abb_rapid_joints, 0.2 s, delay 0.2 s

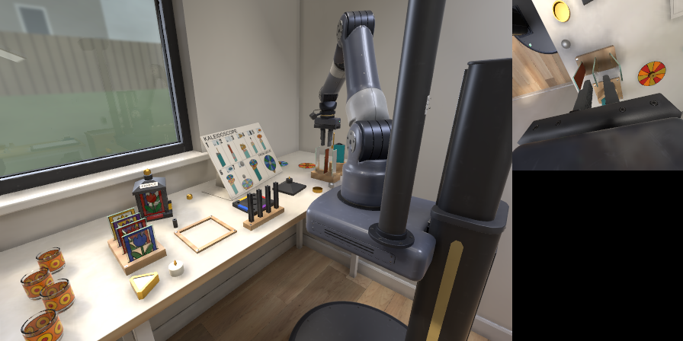R joints 44 37 84 0 59 45, 398 -328 180, 0 0 -100, 100 1 0, 22. Torso joints 539. Base. Camera -199 670 451, 70 -63 -33, -68 -73 -5
MoveAbsJ [44.2,37.4,83.6,0.1,58.9,44.9], vmax, fine, tool0;
g_MoveTo 22.5;
Set_torso [539.4];
Set_base [0.0,0.0,0.0];

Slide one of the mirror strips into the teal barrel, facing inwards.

MoveAbsJ [44.6,38.4,84.4,0.1,57.1,45.0], vmax, fine, tool0;
Set_base [0.1,0.1,0.0];
